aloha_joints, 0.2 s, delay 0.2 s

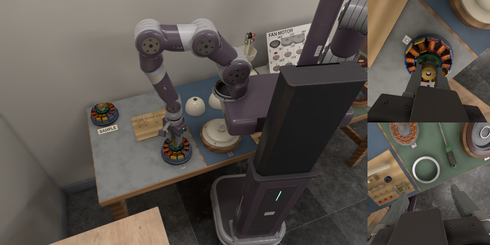R joints 40 -4 41 125 0 17 -40, 233 -333 247, 0 0 -100, 0 -100 0, 94. L joints 94 43 29 126 0 -18 -139, 47 407 97, 0 0 -100, -72 -70 0, 30. Torso joints 814. Base. Camera -665 403 967, 68 -3 -73, -8 -100 -3
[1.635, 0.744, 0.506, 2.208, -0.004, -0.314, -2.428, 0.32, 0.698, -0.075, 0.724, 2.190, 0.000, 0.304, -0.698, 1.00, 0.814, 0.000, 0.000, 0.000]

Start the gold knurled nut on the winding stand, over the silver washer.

[1.633, 0.735, 0.517, 2.202, -0.002, -0.313, -2.901, 0.48, 0.698, -0.075, 0.724, 2.190, 0.000, 0.304, -0.698, 1.00, 0.814, 0.000, 0.000, 0.000]
